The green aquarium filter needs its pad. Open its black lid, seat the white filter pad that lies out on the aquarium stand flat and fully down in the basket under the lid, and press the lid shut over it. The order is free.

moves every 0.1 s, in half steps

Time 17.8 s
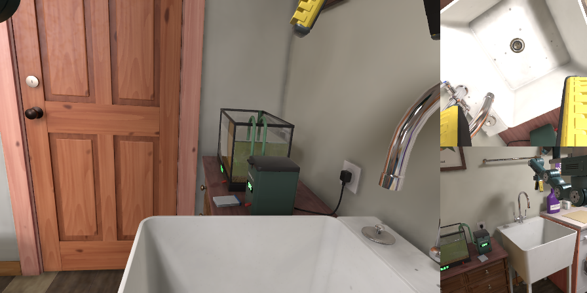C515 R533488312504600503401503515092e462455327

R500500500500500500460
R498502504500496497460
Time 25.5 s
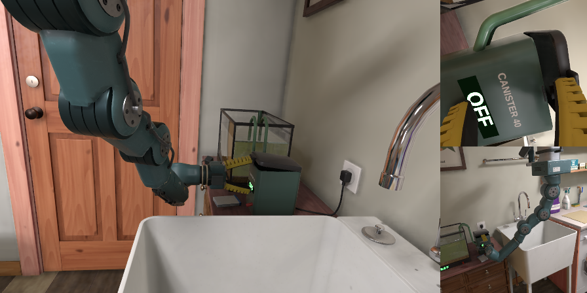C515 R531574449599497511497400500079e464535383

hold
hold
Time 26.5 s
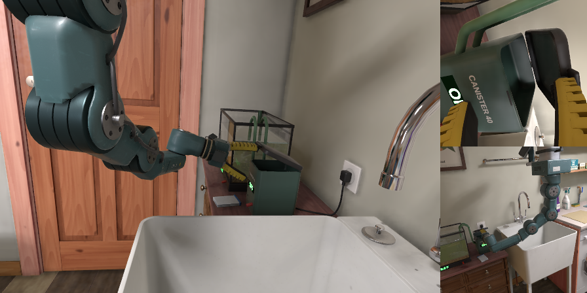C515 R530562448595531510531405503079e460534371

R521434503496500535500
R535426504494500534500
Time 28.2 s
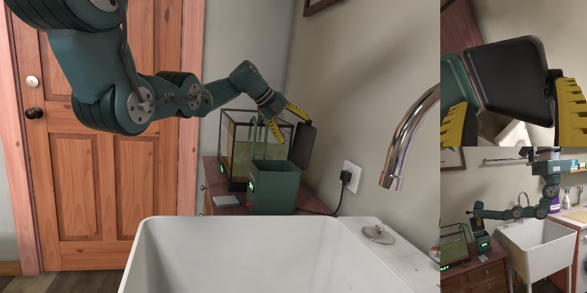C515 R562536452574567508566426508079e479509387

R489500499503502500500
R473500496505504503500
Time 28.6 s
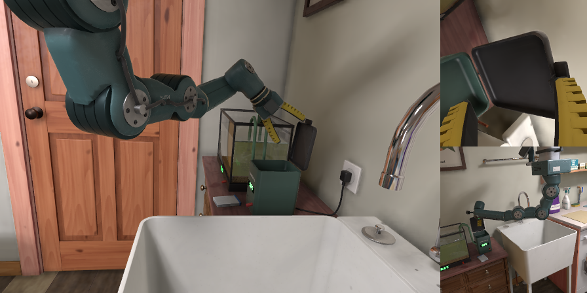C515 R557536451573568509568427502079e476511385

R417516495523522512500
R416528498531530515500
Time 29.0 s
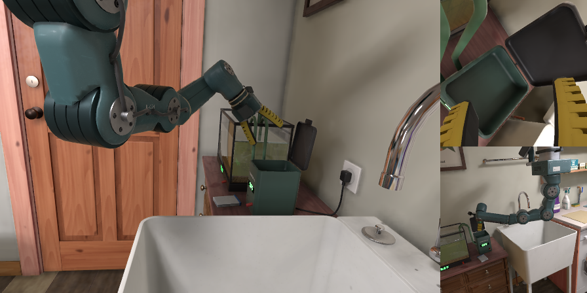C515 R539541451568573510572436474074e468517381

R432540503534536518500
R432550503532536520500
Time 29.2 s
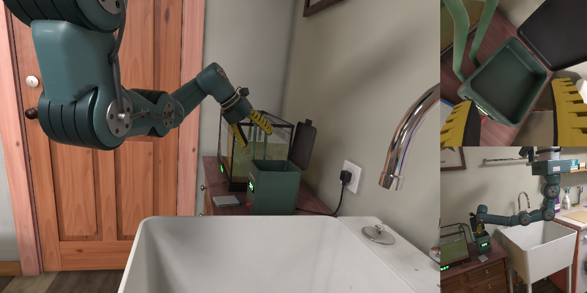C515 R532545451564576511571446456074e465520379

R434560503532538520500
R434570503532540520500
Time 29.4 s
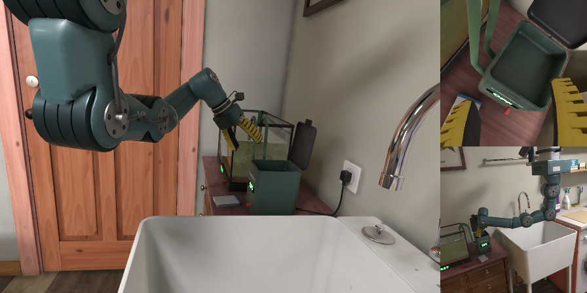C515 R524551451560579511568457440074e463522378

R434580503530540519500
R434588506528540521500
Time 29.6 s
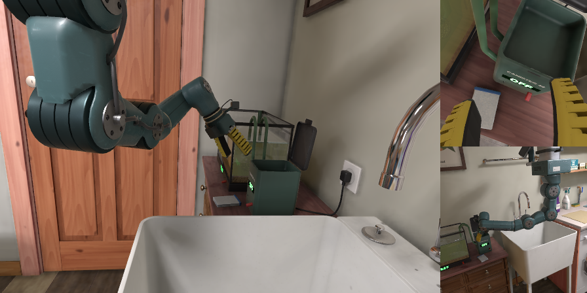C515 R519558452557581512562466429074e461525376

R436592505527540519500
R437590504527540519500
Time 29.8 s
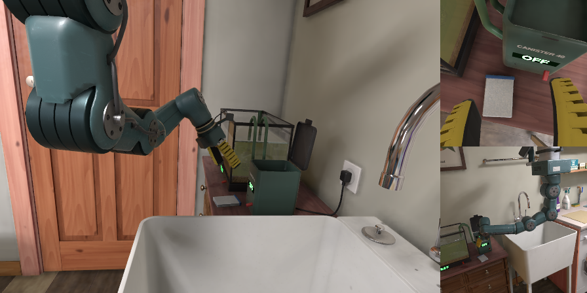C515 R510570452552584512550481415074e459528375

R446578504523534517500
R456562504519528513500
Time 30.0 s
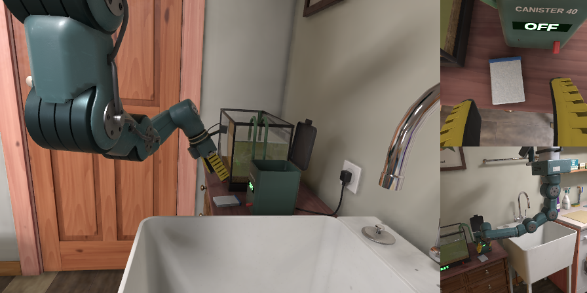C515 R504579453549587512538492408074e457531374

R469544503513518510500
R482526500508510506500
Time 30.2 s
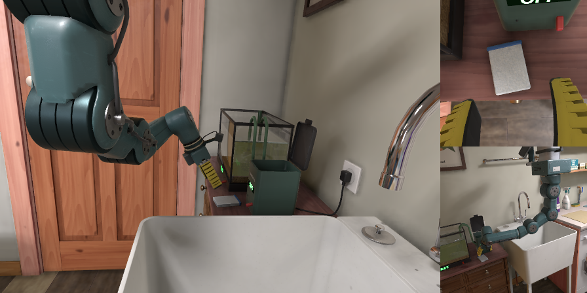C515 R500584453547588513531498405074e456532373

R493510501504504505500
R498504501501502502500
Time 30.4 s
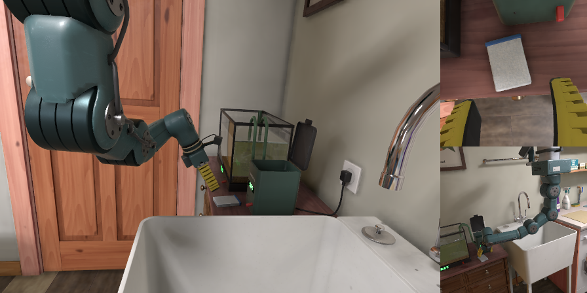C515 R499585453545588514529500404074e456533373

hold
R500500500
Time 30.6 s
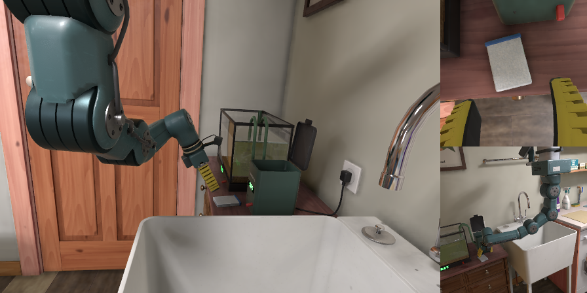C515 R499586453546588514529500404074e456533373

hold
hold
R508504503
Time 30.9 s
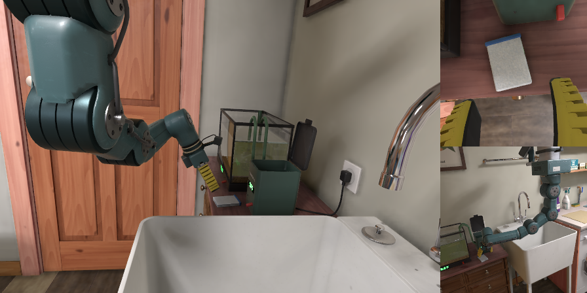C515 R499586453546588514529500404074e456533373

R521512506
R540522513
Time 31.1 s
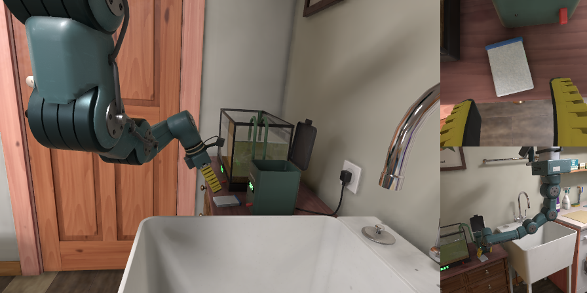C515 R502587454546588514529500404074e457532374

R555532519
R559538523
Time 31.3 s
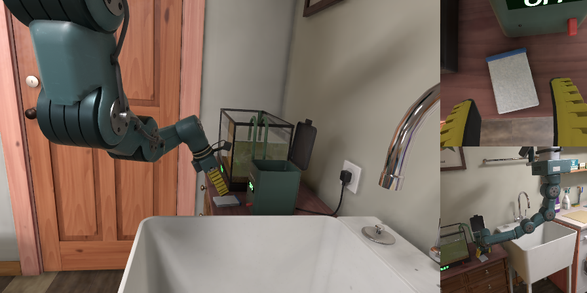C515 R507590456546588513529499404074e459532378

R552542518
R535542510
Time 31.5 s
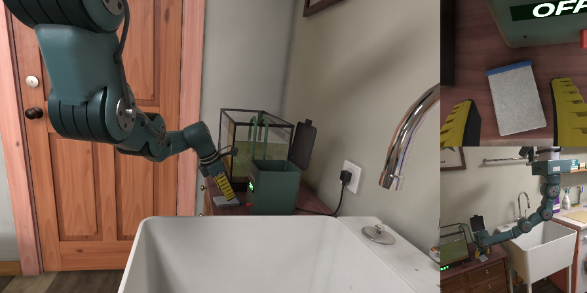C515 R513595458545588513529499404074e462530382

R517538504
R504532502
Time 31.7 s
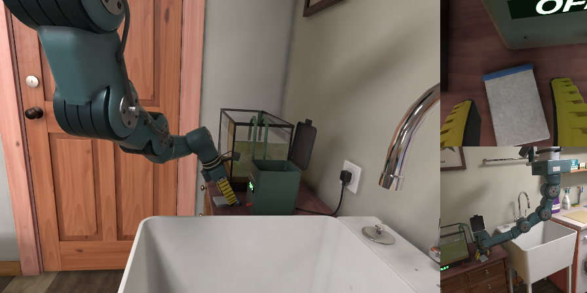C515 R515600458545588513529499404074e463530384

R500522500
hold
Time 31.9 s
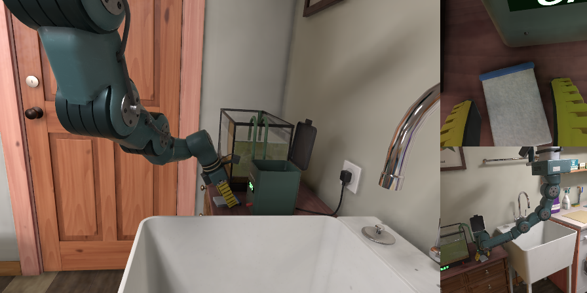C515 R515602458546588513529500404074e463530384

hold
R500500503
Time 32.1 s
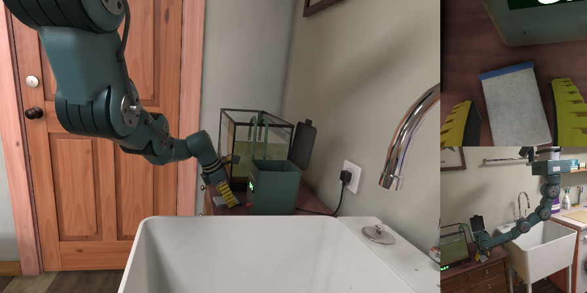C515 R515602458546588514529500404074e463530384

R500500500500502500479
R500500500
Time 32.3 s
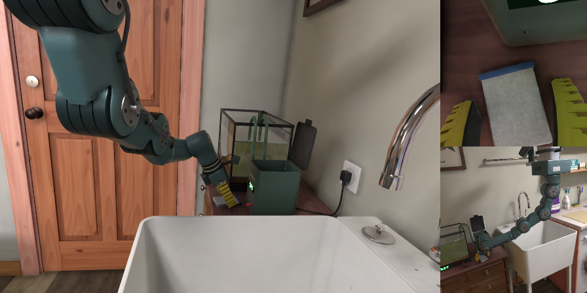C515 R515602458546588513529500404074e463530384

hold
hold
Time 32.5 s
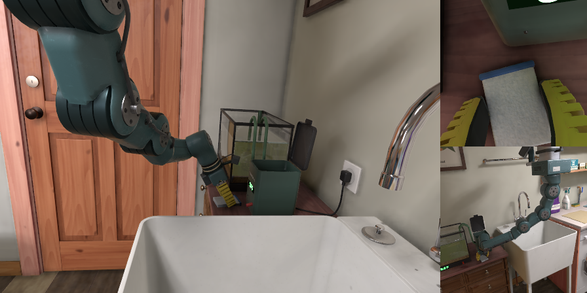C515 R515602458546588513528500404058e463530384

hold
R500500500500500500495
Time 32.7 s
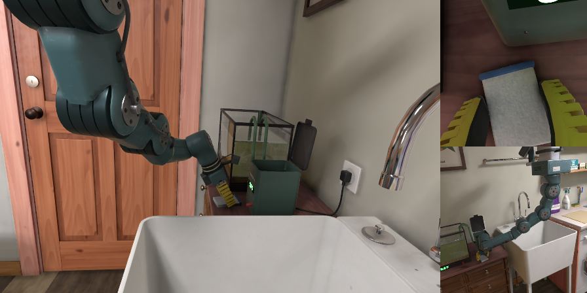C515 R515602458546588513528500404057e463530384

hold
hold
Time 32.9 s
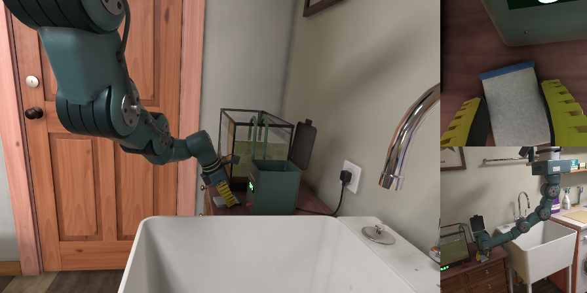C515 R515602458546588513528500404057e463530384

R494488500
R490472498
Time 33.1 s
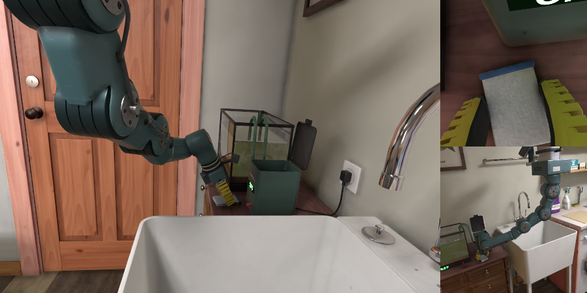C515 R514600458546588513528500404057e463530384

R490442498
R496414495500502500500
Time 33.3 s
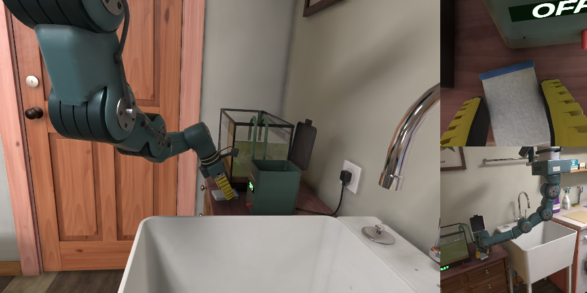C515 R513593458546588514528500404057e462531382

R501388489500506500500
R507372481498510501500
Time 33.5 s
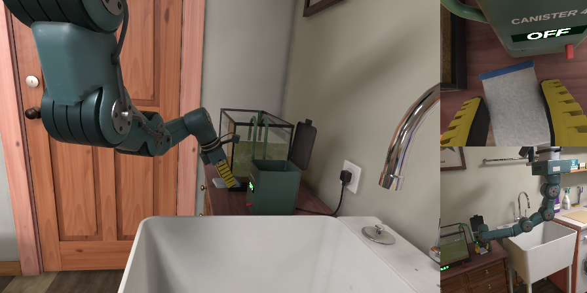C515 R514580456546588513526501403057e462529380

R520368477498512501500
R540376479497514500500
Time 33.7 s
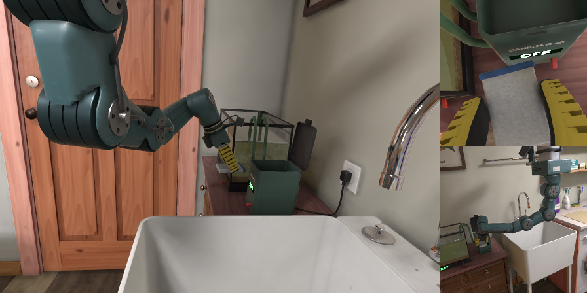C515 R516566454546588511522501402057e462526379

R577410479497514500500
R610444485499514498500
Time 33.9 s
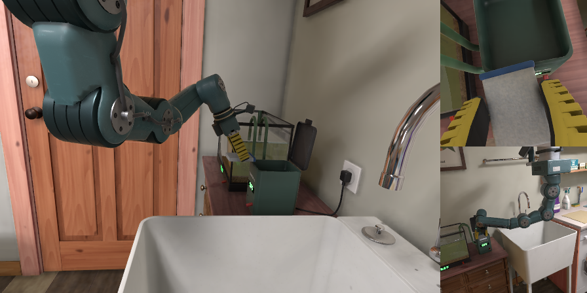C515 R526558452546588508517500401057e465523381

R616474485500510500500
R600486491500508500500
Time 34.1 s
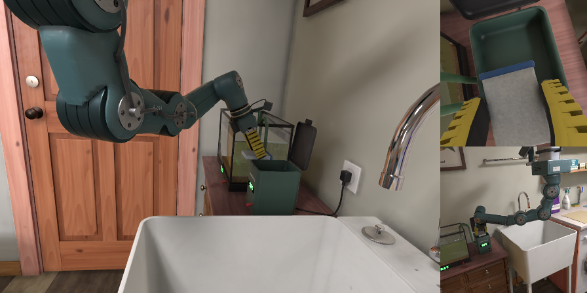C515 R538556451546588506513500401057e472519384

R571494494
R543496498502502499500
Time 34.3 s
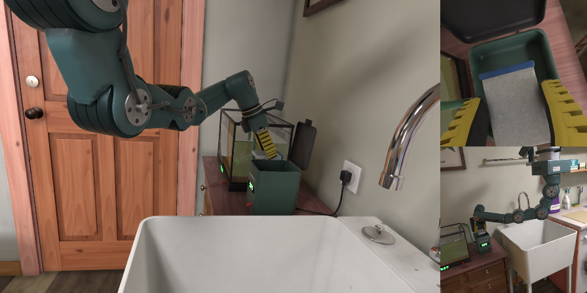C515 R545555450546588505512500401057e476516387

R519500497
hold
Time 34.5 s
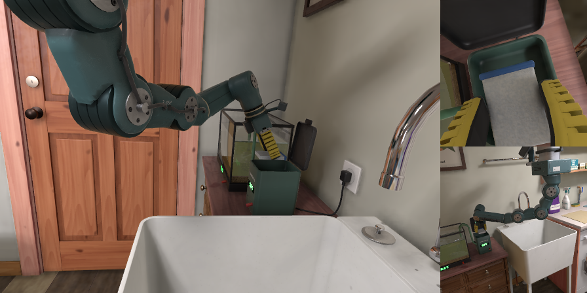C515 R546555450547588506512500401057e477516387

hold
hold
Re498482501
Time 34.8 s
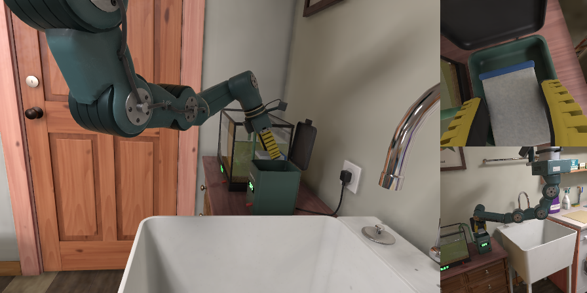C515 R546555450547588506512500401057e477516387

hold
hold
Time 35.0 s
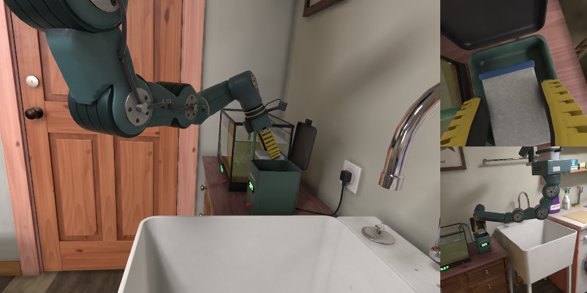C515 R546555450547588506512500401057e477515387

R508510501
R517522501
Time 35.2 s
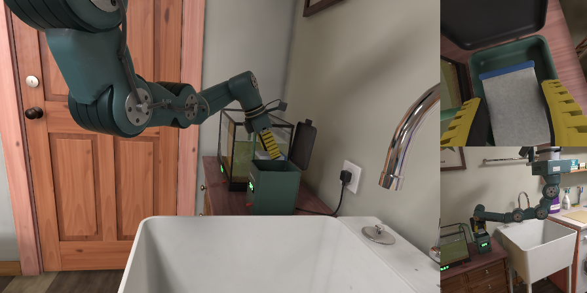C515 R547556450547588506512500401057e477515387

R521538500
R518550500
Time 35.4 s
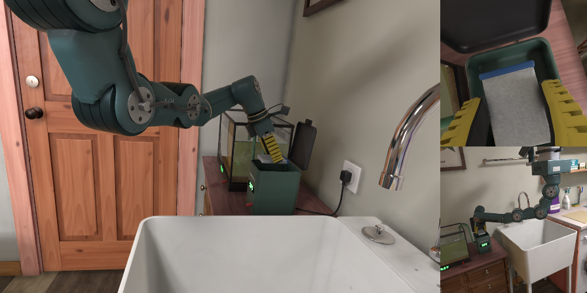C515 R549559450547588505511500401057e479515387

R513552500
R507544502
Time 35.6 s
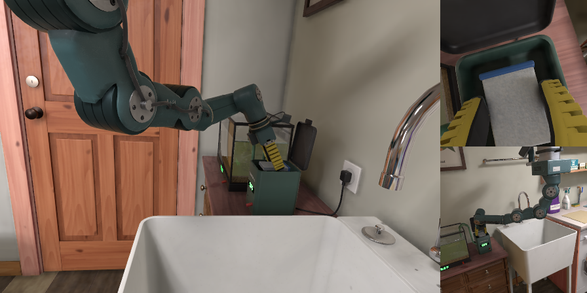C515 R551565450547588505511500401057e479516387

R501534502
R500522500500500500510
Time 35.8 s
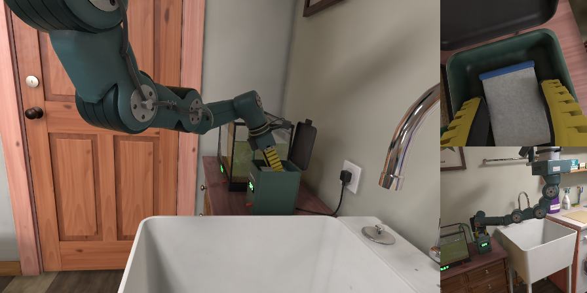C515 R551569450547588505511500401057e480517388

R500512500500500500507
hold
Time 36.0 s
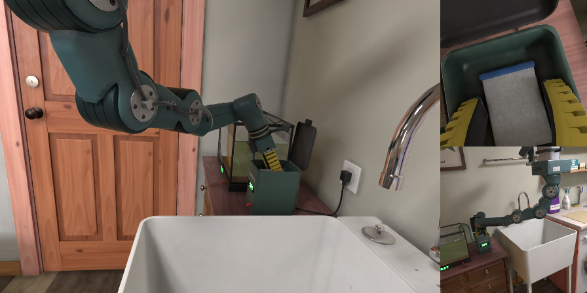C515 R551571450547588505511500401066e480518388

hold
hold
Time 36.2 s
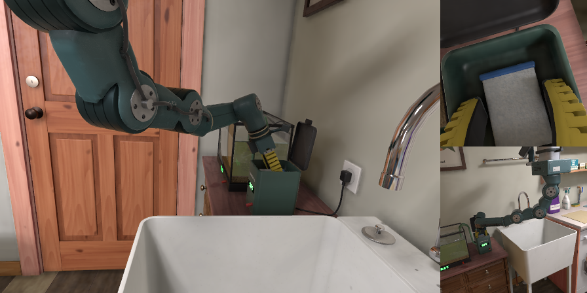C515 R551571450547588505511500401063e480518388

hold
R497488500
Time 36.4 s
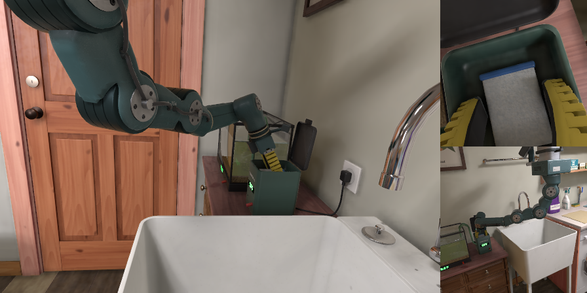C515 R551571450547588505511500401063e480518388

R497474500
R496452501500500497500
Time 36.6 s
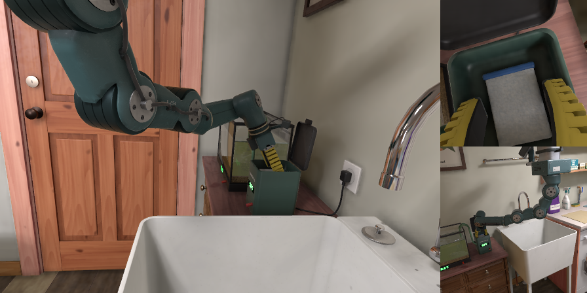C515 R550567450547588506511500401063e479517387

R496432498500500497496
R500416500501500492500
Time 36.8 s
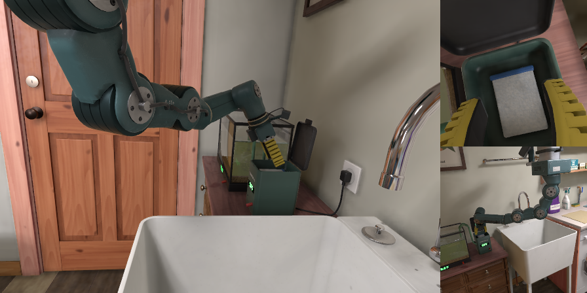C515 R550559450549587506512500401060e479516387

R508404501501502486500
R511400501501502483500
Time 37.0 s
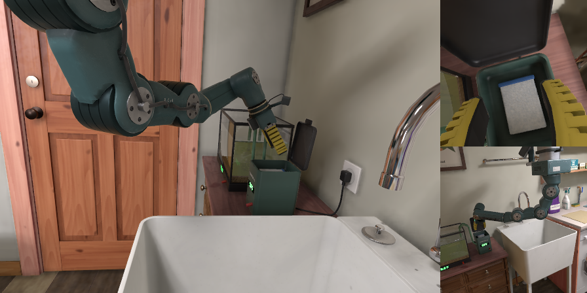C515 R551548450554584506511500401060e478514387

R517400501501500483500
R529408504501500483500
